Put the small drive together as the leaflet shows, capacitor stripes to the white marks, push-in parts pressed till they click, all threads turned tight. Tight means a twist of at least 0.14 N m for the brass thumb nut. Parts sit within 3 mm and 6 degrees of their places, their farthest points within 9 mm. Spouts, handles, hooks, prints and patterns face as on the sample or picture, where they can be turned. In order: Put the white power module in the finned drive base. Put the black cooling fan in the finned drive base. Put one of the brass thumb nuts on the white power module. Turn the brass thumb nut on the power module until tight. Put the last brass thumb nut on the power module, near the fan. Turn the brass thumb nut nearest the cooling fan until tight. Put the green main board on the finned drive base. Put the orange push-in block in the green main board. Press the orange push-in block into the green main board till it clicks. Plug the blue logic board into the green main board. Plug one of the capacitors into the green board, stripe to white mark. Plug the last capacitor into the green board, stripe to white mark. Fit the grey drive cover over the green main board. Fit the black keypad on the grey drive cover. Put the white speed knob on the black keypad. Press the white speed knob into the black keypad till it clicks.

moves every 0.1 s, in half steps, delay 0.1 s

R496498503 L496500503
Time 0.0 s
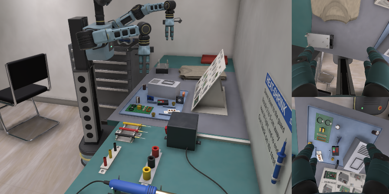C525 R495596557500600500503500600112t519434631i519566631m481566631r481434631e421551539 L542573677500600500497500400112t519566631i519434631m481434631r481566631e483531725

B501497497
B505490488
L498498500 B509480475
B514469461
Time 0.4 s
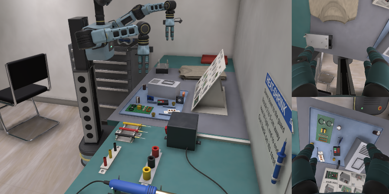C525 R493595552500600500507500600112t519434631i519566631m481566631r481434631e419551535 L543573670500600500493500400112t519566631i519434631m481434631r481566631e487531719

B517459450
B520450440
B522444433
B524440427
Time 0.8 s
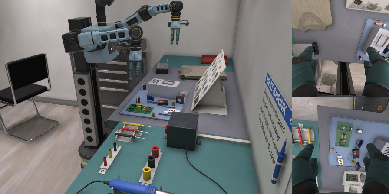C525 R483596523500600500520500598112t519434631i519566631m481566631r481434631e409551521 L549573633500600500480500402112t519566631i519434631m481434631r481566631e497531695

B525437424
B525436423
R494500501 B524438425
B523442428
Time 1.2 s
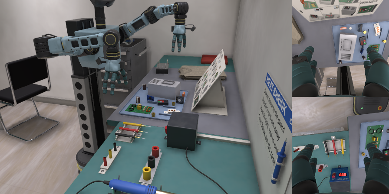C525 R455596478500600501543500590112t519434631i519566631m481566631r481434631e380551492 L545573569500600501457501410112t519566631i519434631m481434631r481566631e511531637

B521447435
B519454443
B516462454
B512472466
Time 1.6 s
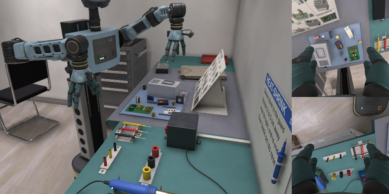C525 R429596452500600501558499582112t519434631i519566631m481566631r481434631e358551479 L533573527500600501442501418112t519566631i519434631m481434631r481566631e511531601

B507483479
B503493491
hold
hold
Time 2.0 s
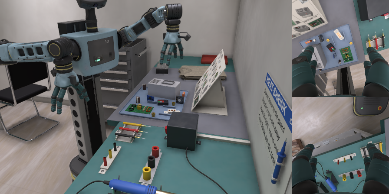C525 R423596448500600500561500579112t519434631i519566631m481566631r481434631e352551476 L530573518500600501439500420112t519566631i519434631m481434631r481566631e511531592

hold
hold
hold
hold
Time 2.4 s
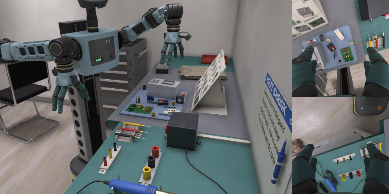C525 R423596448500600500561500580112t519434631i519566631m481566631r481434631e352551476 L530573518500600501440500420112t519566631i519434631m481434631r481566631e510531592

hold
L499502506t500499500i500501500m500501500r500499500
L499522504500492502500t500488500i500512500m500512500r500488500
L496548503503484504500
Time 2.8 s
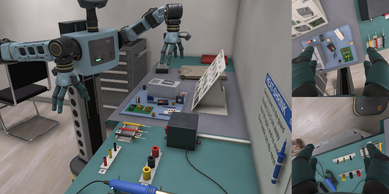C525 R423596448500600500561500580112t519434631i519566631m481566631r481434631e352551476 L530574519500600500440500420109t519563631i519437631m481437631r481563631e510531592

L495588505503470506500t500489500i500511500m500511500r500489500
L493618507503460508500t500489500i500511500m500511500r500489500
L493640509503452508500t500489500i500511500m500511500r500489500
L492650510504448510500t500489500i500511500m500511500r500489500
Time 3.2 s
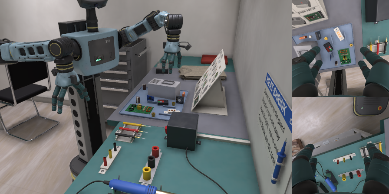C525 R423596448500600500561500580112t519434631i519566631m481566631r481434631e352551476 L529590519496600502456500410079t519547631i519451632m481451632r481549632e514537593

L491654508502448510500t500489500i500511500m500511500r500489500
L489654508502448512500t500489500i500511500m500511500r500489500e522558496
L491652508500450510500t500489500i500511500m500511500r500489500
L492646510500454510500t500495500i500511500m500511500r500489500
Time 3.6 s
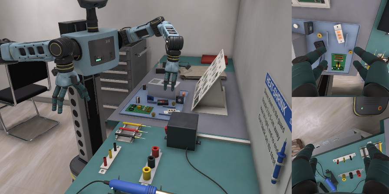C525 R423596448500600500561500580112t519434631i519566631m481566631r481434631e352551476 L528614519490599502483500401053t519533631i519464632m481464632r481536632e518546593

L493624507499464506500t500495500i500505500m500505500r500495500
L495596507499474504500t500499499
L497556505t500492498i500509498m500509498r500491498
L499528504t500499499i500502499m500502499r500498499
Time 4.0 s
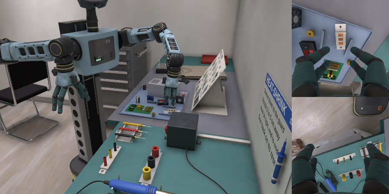C525 R423596448500600500561500580112t519434631i519566631m481566631r481434631e352551476 L527631520486599500499500400044t519530631i519469632m481469632r481531632e520552592

Lt500494499i500509498m500509498r500491498
Lt500502501i500498500m500498500r500502500
hold
L498498502
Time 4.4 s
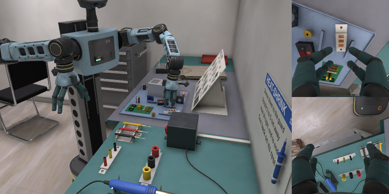C525 R423596448500600500561500580112t519434631i519566631m481566631r481434631e352551476 L527633520486599500501500400037t519527631i519473630m481473630r481527630e520554592

L498506502r500502501
L500520500
L500538500
L502552500500498502500
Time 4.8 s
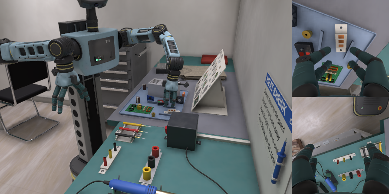C525 R423596448500600500561500580112t519434631i519566631m481566631r481434631e352551476 L527635520486599500501500400040t519528631i519472631m481472631r481529631e520555592

L500554500
L500546502
L498532502
L498520502
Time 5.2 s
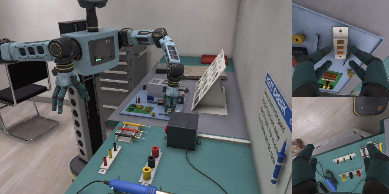C525 R423596448500600500561500580112t519434631i519566631m481566631r481434631e352551476 L527643520485599500502500400040t519528631i519472631m481472631r481529631e520560590

L500510502
L500506502
hold
hold
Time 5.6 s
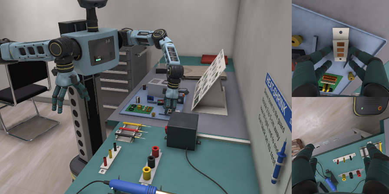C525 R423596448500600500561500580112t519434631i519566631m481566631r481434631e352551476 L527645520486599500502500400039t519527631i519472631m481472631r481529631e519561589

L498502502t500496501i500505501m500505501r500495500
Li500510501m500510501
Lt500495500i500506500m500506500r500499500
Lt500495500i500506500m500506500
Lt500493498i500509497m500508497r500489497
